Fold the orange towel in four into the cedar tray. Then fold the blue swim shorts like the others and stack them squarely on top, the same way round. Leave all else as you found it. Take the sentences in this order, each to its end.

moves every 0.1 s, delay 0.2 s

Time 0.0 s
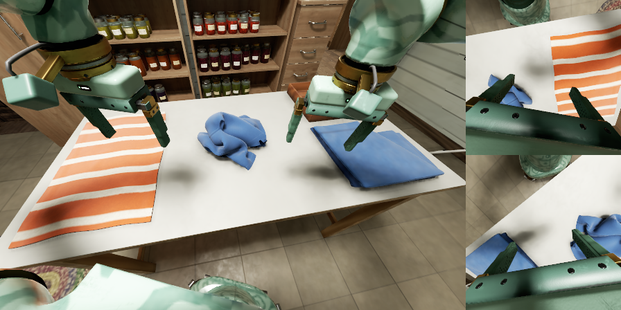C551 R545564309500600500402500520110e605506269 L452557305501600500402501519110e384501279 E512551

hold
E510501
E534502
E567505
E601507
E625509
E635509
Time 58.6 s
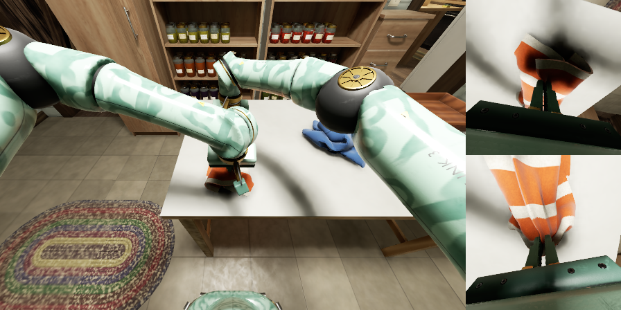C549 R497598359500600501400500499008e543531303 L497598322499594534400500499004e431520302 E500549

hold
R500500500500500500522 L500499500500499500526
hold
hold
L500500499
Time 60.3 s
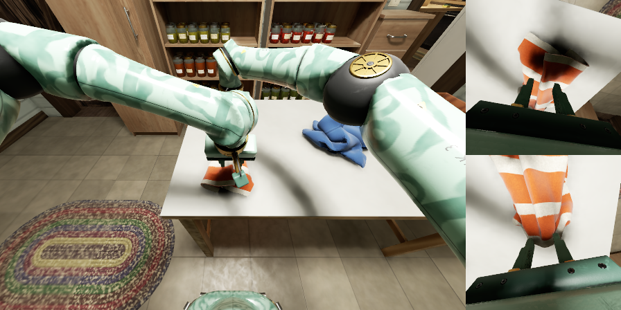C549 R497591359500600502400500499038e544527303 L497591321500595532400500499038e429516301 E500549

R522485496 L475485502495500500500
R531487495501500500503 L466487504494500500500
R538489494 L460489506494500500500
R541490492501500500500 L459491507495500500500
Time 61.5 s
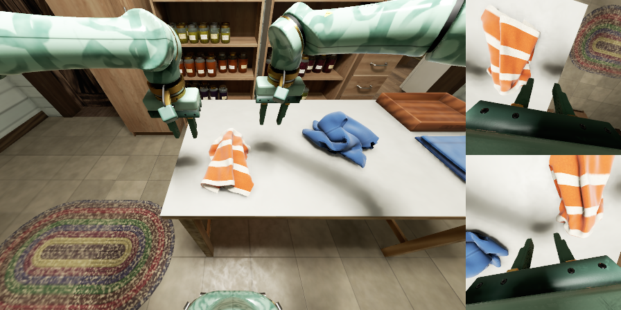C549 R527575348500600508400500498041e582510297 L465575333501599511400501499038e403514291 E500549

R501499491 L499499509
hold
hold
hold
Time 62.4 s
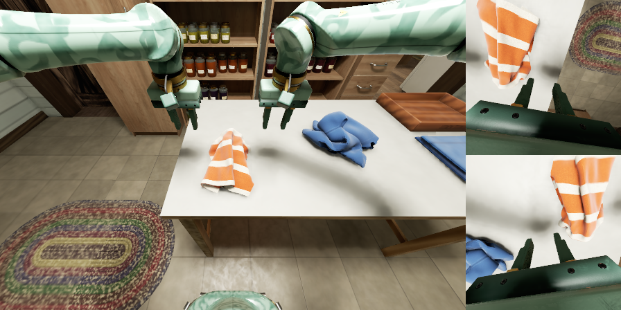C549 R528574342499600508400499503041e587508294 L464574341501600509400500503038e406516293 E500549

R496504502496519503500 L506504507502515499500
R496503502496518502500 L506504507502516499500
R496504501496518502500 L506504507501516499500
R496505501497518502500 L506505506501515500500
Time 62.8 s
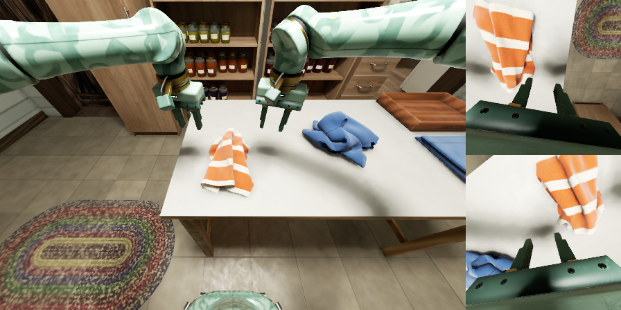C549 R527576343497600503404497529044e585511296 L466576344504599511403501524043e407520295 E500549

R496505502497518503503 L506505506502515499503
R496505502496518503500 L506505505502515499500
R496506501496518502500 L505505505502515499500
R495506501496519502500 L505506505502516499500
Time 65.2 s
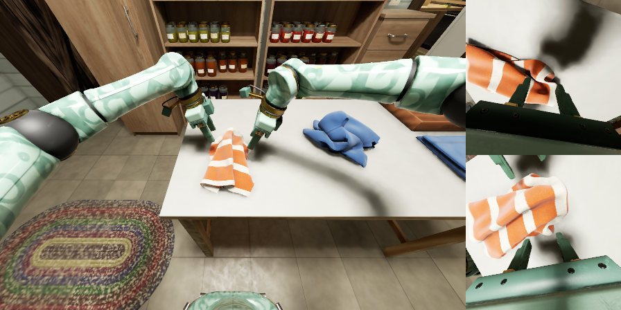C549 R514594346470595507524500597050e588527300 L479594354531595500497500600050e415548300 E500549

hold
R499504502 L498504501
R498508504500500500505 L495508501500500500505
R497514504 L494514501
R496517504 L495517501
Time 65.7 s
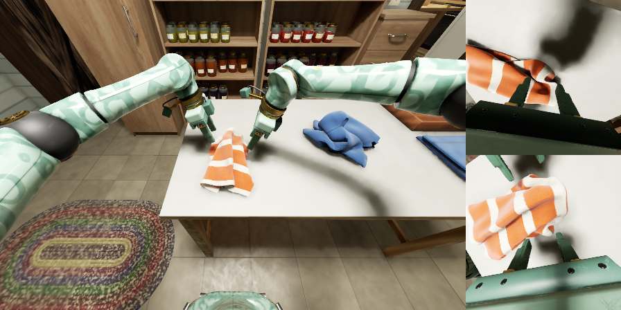C549 R514595347470595507524500597050e587528300 L479594355531595501498500600050e415548300 E500549

R497518503 L497517501
R498515501 L499516500
R499512499 L501512499
R499508499 L501508499
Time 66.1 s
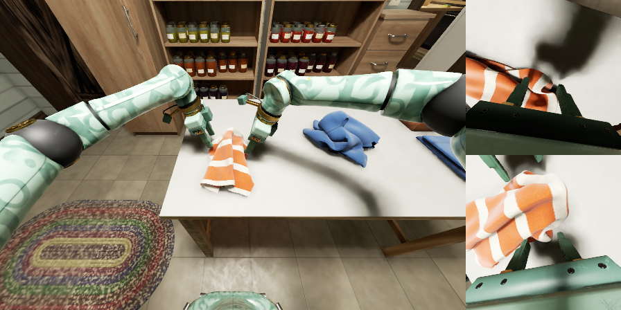C549 R512601348470595507524501597055e585532301 L477601355531595500498500600055e415552299 E500549

L501503500
L500501500
hold
hold
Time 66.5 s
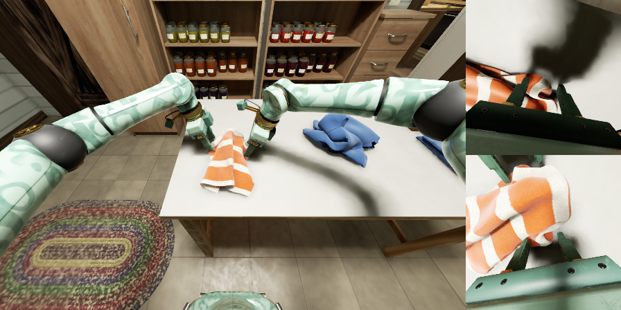C549 R512605349470595507524501597055e584534302 L477605355531595500498500600055e415554299 E500549

R500500499
R500501499 L500500499
L500501499
R500501500 L500502499
R500502500 L500502500
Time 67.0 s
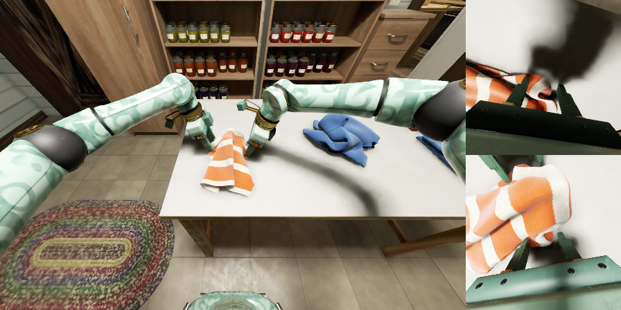C549 R512605348470595507524501597055e584534302 L477605355531595500498500600055e415554299 E500549

L500502500
L500502499
L500502499
R499500499
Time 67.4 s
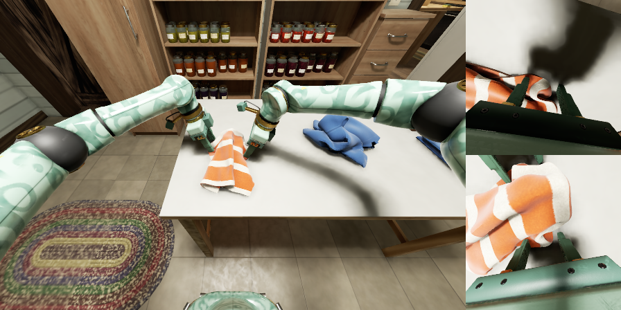C549 R512606348470595507524501597055e584535302 L477606355531595500498500600055e415555299 E500549

R499501499 L500502500
R500501500
hold
R500500500
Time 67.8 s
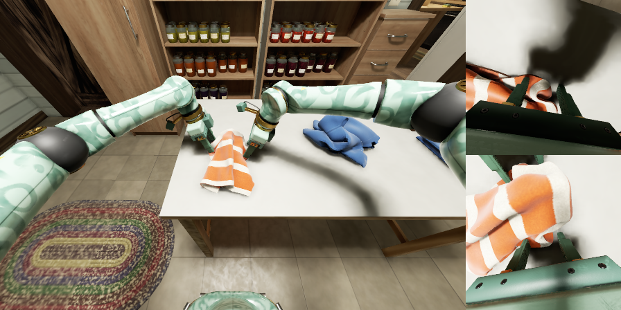C549 R512607348470595507524500597055e584535302 L477607355531595500498500600055e415555299 E500549

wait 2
R500500499501500499492 L500501499500500500492
L500501498
R499500499500500500492 L500501498500500500492
R499500498 L500501498
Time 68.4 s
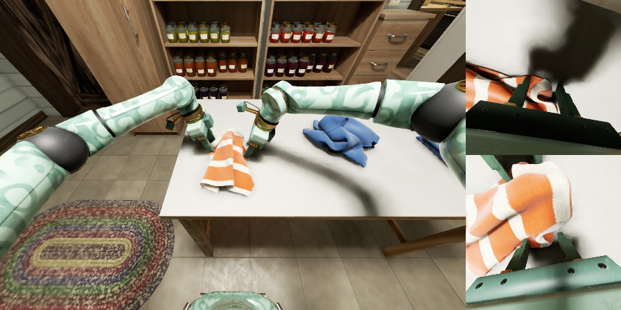C549 R512607348470595507524500597047e584535302 L477607355531595500498501600047e415555299 E500549

R499500498500500500490 L500501498501500500490
R500500498500500500490 L500501498501500500490
R500501499500500500492 L499501498500500500492
R500501499 L500502498
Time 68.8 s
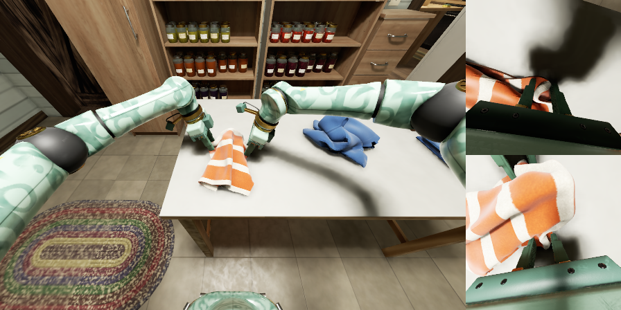C549 R512607348470595507524500597029e584535302 L477607355531595500498500600029e415555299 E500549

R499501499500500500492 L500502498500500501492
R499501498
R499502498500500500492 L500502498500500500493
R499501498500500500492 L500501497
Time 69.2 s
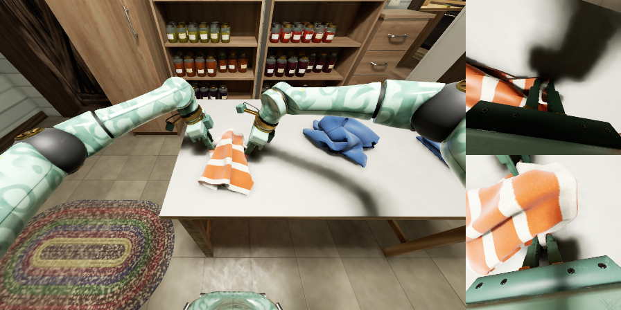C549 R512607348470595507524500597015e584535302 L477607354532595500498501600015e414555299 E500549

R499502498500500500494 L500501497500500500494
R500502498500500500494 L500502498500500500494
R500501498500500500494 L500502498500500500495
L500501498500500500495
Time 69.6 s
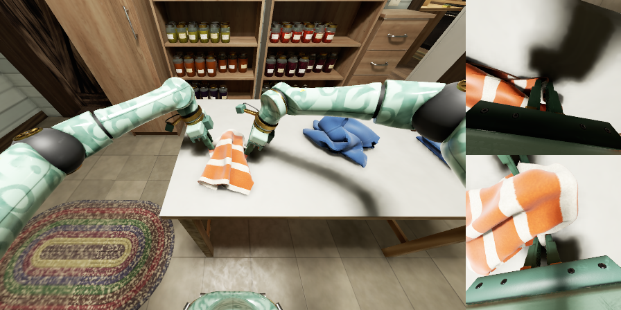C549 R511607347470595507524500597012e584535302 L477607353531595500498500600011e414556299 E500549

L500502499500500500495
R499502499
L500501499
hold
hold
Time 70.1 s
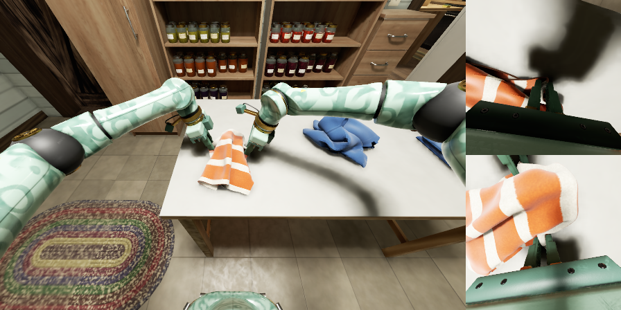C549 R511607347470595508524500597011e585535302 L477607353531595501498500600011e413556299 E500549

hold
R505497500500499499500 L496497499500500501500
R511492501500498499500 L492492499
R517485502500496499500 L489484499500500501500
R520479502499495499500 L487478498500501502500
R521475502499494498500 L487475497
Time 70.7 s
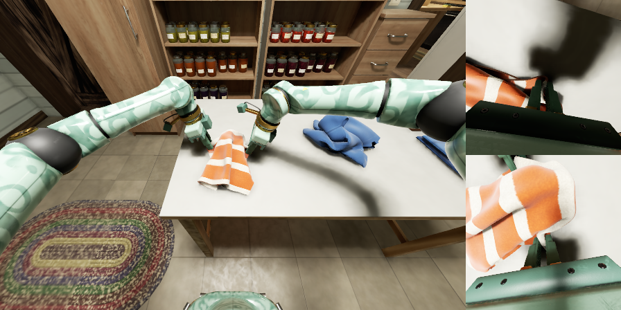C549 R513606347471595507523500597011e586534301 L476606353531595501498500600010e412555298 E500549

R519474501499494498500 L488475496499500502500
R515473500500494498500 L490473496499500502500
R512473499500495499500 L491472495500500502500
R511472498500495499500 L493471494500500502500
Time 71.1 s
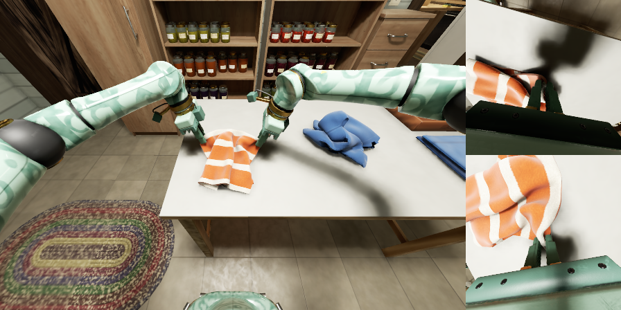C549 R522596348472596504515500599011e590528299 L471596352528596500498500600010e408549297 E500549

R510471497499495498500 L493471493
R509469496499495498500 L494469491500501501500
R507469496500495499500 L495469490500501502500
R506468496500495499500 L496469490
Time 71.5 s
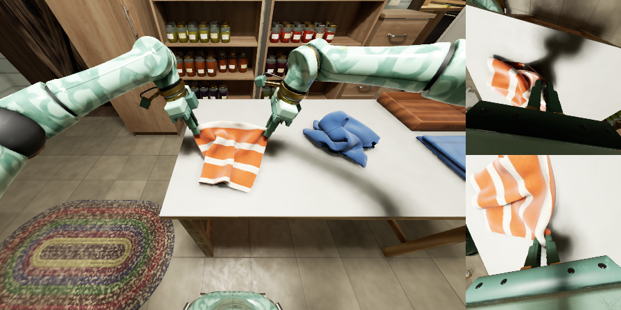C549 R526584348474596502507500600011e593522296 L467584349526597500498500600010e405542297 E500549

R505468495500496499500 L496469491
R503469495500497498500 L497469492500500501500
R502469494 L498469492500500502500
R502469494500499499500 L499469492
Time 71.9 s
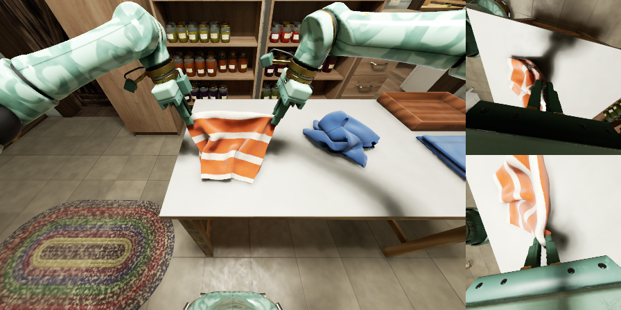C549 R529573347475597501501500600011e593515294 L466573346525597500499500600010e403534296 E500549

R503469494500499499500 L499469493499500501500
R502468493 L499468493499500501500
R501469493499500499500 L499469493500500502500
R501472493499500499500 L499472494
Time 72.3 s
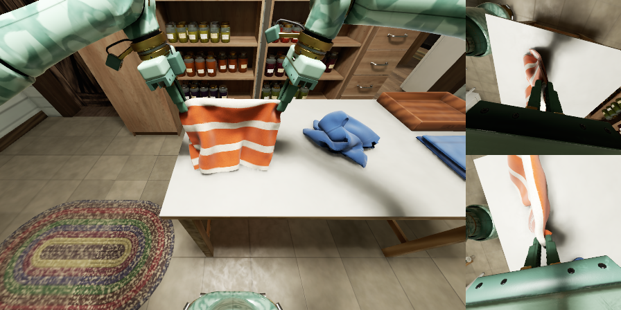C549 R530560345477597500499499600011e593508291 L465560343523597500498500600010e404525294 E500549

R500476493500500499500 L500476495
R500481495500500499500 L500482496
R500486496500500499500 L500487497500500501500
L500493498
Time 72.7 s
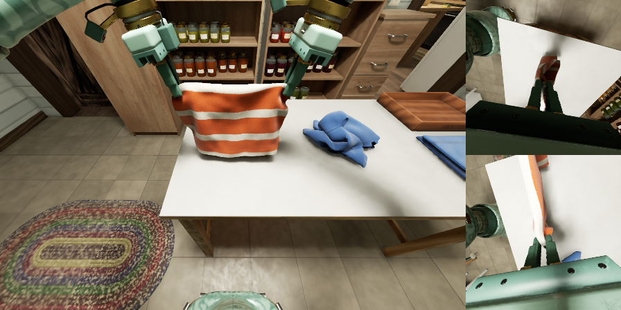C549 R531547342479598500499500600011e592502289 L465547341521598500498500600010e405517293 E500549

R500497499
hold
hold
hold
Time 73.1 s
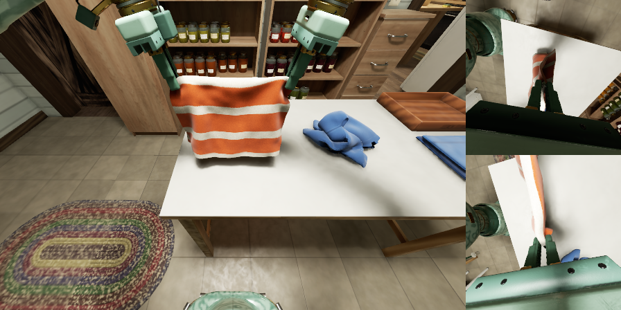C549 R531543341479598500499500600011e591500288 L465543340520598500498500600010e406515293 E500549

hold
hold
hold
hold
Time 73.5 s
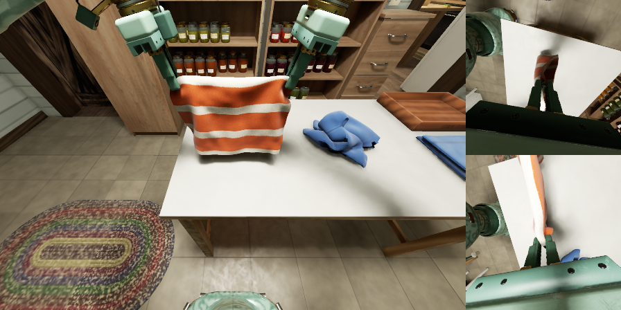C549 R531543341479598500499500600011e591500288 L465544340520598500498500600010e406515293 E500549

hold
hold
hold
hold
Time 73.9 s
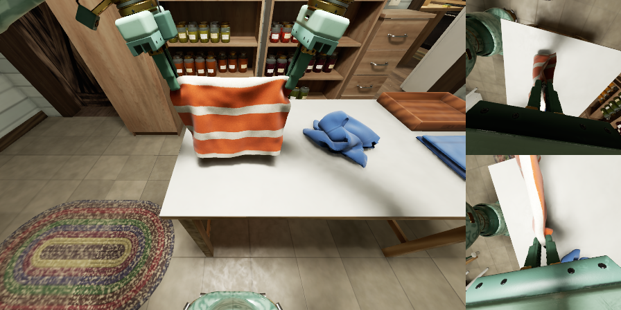C549 R531543341479598500499500600011e591500288 L465544340520598500498500600010e406515293 E500549

hold
R501499505502500500500 L500498506502501500500
R502497513504500500500 L499496513504501500500
R503497521506500500500 L499496520506500500500
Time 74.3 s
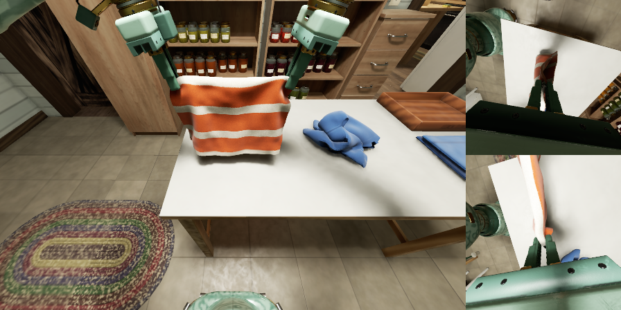C549 R531543341479598500499500600011e591500288 L465544340520598500498500600010e406515293 E500549

R503496526508500500500 L498496526508499499500
R503497529510500500500e492498503 L499497529510500499500
R503498530510500500500e492500504 L499497529510500500500
R503498530510500500500 L499498529510500500500
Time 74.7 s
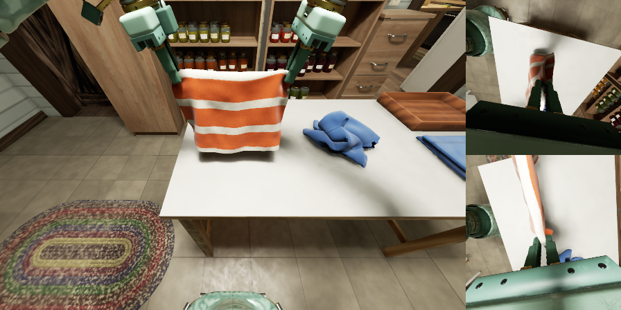C549 R532542349479598507499492600011e589501289 L464542348520598507499493600010e409516294 E500549

R503499530510500500500 L499499530510500500500
R502500530510500500500 L499500531511500500500
R502500532510500500500 L499500532511500500500
R502502534511500500500 L499501534512500499500
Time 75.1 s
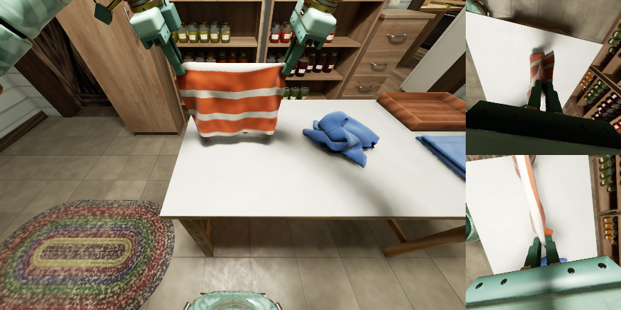C549 R533542362479596520498479598011e585502292 L463542361521596520499480598010e413518297 E500549

R502504534511501500500 L498504534512499500500
R501507525511501500500 L498507526511499500500
R501509513510500500500 L499509513509500500500
R501514497507500501500 L499513497508500500500
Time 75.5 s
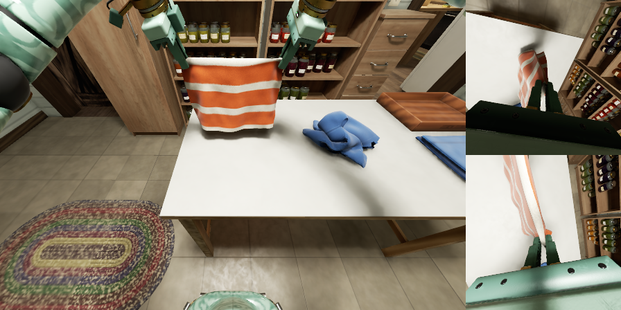C549 R533543374479592532498467594011e580506295 L463543373521592532499467594010e418522300 E500549

R501519486505500501500 L499519486506500500500
R501524479504500500500 L498524479504500500500
R501526476503500500500 L499525477502500500500
R501525476 L499524476501500500500
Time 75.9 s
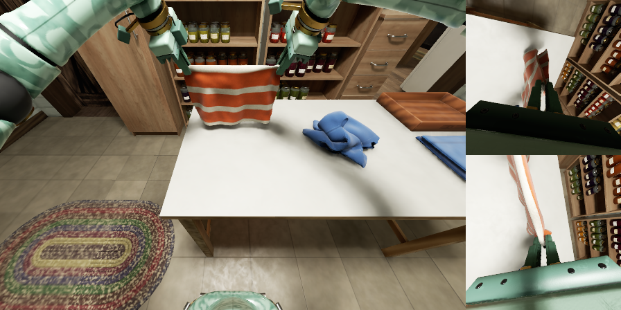C549 R533549377478587544499455589011e587509294 L463549376520587544499455589010e411528299 E500549

R501523477501500500500 L499523477501500500500
R501522477 L498522478e482509491
R501521476 L498521477500500500500
R501520476500500500500 L499520477501500500500
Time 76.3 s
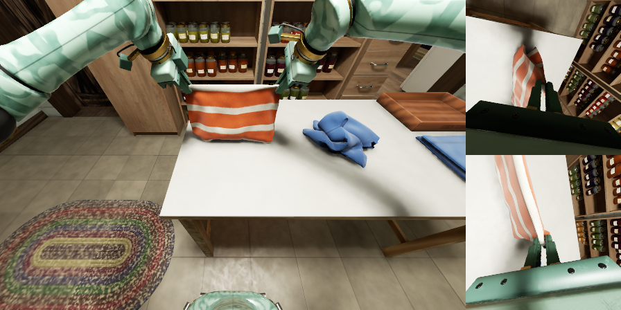C549 R533559369478586546499452588010e597512291 L463558368520586547499452588010e402535295 E500549

R501520476501500500500 L499521476
R501521476 L499520476
R501521476 L499520476500500500500
R501520476500501500500 L499520476
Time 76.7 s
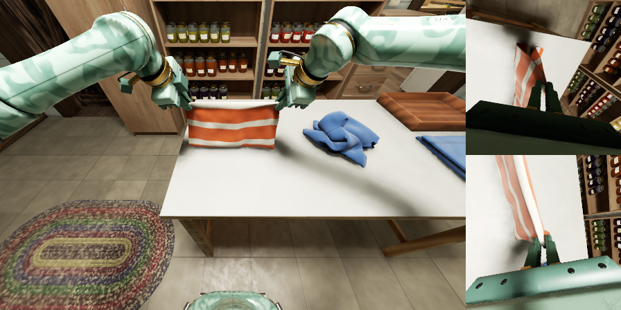C549 R533568359478585548498451587010e603514288 L463568357521585548499451587010e395539291 E500549

R501520475 L499521476500500501500
R501520475 L498520476
R501521476 L499520476
R501521476499500500500e505504497 L499521476499500500500
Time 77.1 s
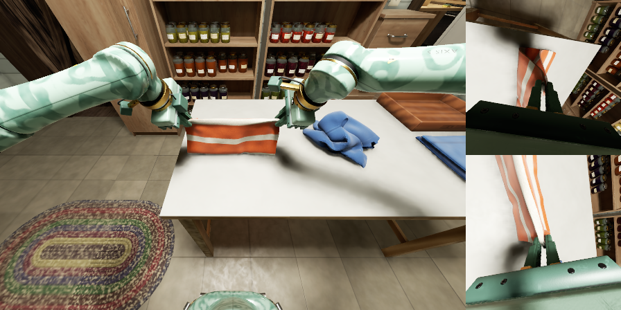C549 R534577349478585548499450587010e607517286 L463577348520585549499450587010e390543287 E500549

R501521476e505505497 L499522476
R501520475498500500500 L499520476498500500500
R501520474 L499519475
R501519474 L499519474
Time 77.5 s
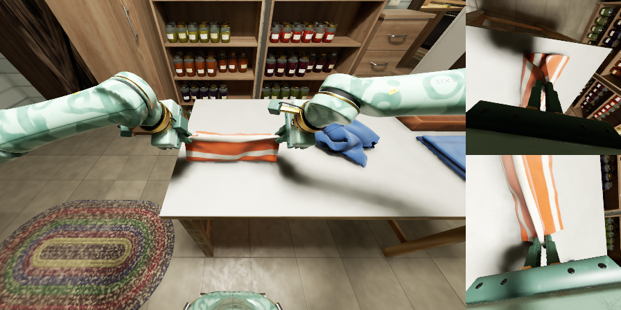C549 R534585340478585548499451587010e610519285 L463585338521585548499451587010e387547284 E500549

R501517474498500499500 L499518474498500500500
R501515473497500499500 L499515473497500501500
R501514472496500500500 L498514473496499501500
R501513472494500500500 L499513472495500501500
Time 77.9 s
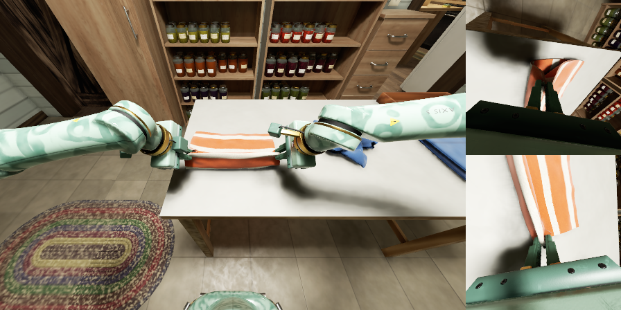C549 R534593330478586546499452588010e612523284 L464593328521586546499453588010e384550281 E500549

R501512471493500500500 L499512471493500500500
R501511470493500500500 L499511470493500500500
R501510470494500500500e503501498 L499510470493500500500
R501509472494501500500 L499508472494500501500
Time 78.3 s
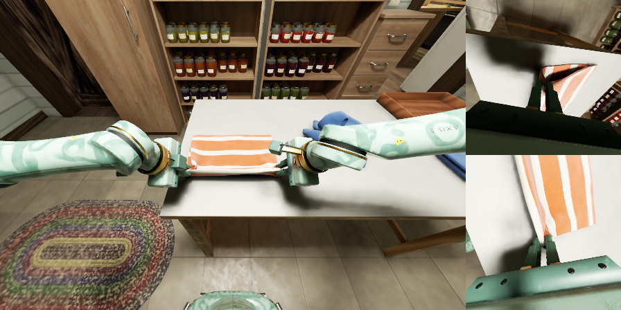C549 R534598320478589541498458591011e613526284 L464598319521588542499457590010e383552279 E500549

R501507475494501499500 L499507476494500501500
R501505480495500499500 L499505481
R501503486497500500500 L499503486497500500500
R501501492498500500500 L499501492
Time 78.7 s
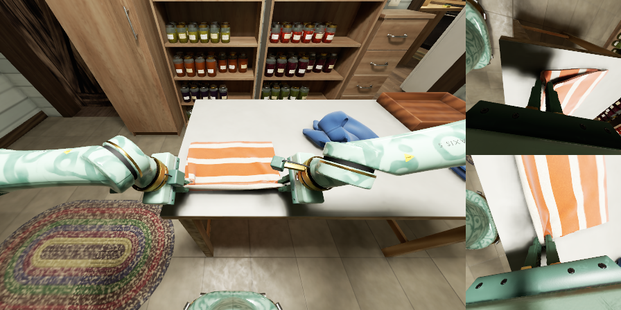C549 R534602308479592533499466594011e614527283 L464602306521592533499466594010e382553278 E500549

L499500496
hold
hold
R500499498500500500510 L499500498499500501510
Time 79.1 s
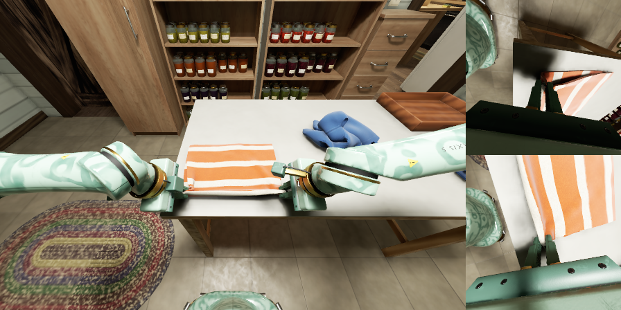C549 R534603304479593530498469595011e614527283 L464603303521593531498469595010e381553277 E500549

R500499497 L499500497499500501512
R500499496 L500499497500500500500
R500499497500500500511 L501499497500500500510
R500500497 L501500497
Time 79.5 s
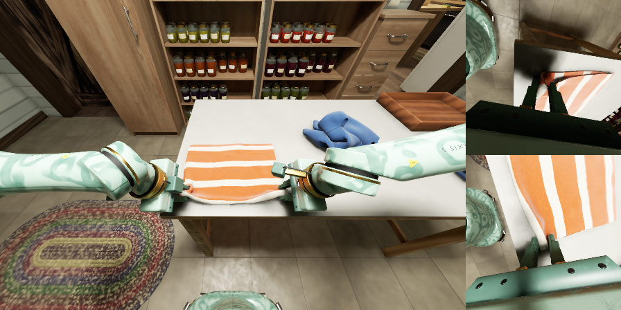C549 R534603304479593530498469595021e614527283 L464603302520593530499469595022e382553277 E500549

R500500497
L500500498
hold
hold
